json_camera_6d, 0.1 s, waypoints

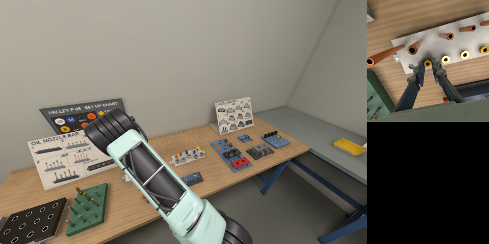R -293 320 771, 0 83 55, 93 -21 31, 19. Base. Camera 740, 0 -83 -55
{"arm": {"position": [-0.293, 0.320, 0.771], "rotation": [-0.375, -0.513, 0.772, 0.927, -0.208, 0.312], "gripper": 0.019}, "base": [0.000, 0.000, 0.000]}

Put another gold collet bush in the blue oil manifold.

{"arm": {"position": [-0.291, 0.306, 0.761], "rotation": [-0.375, -0.519, 0.768, 0.927, -0.207, 0.313], "gripper": 0.000}, "base": [0.000, 0.000, 0.000]}
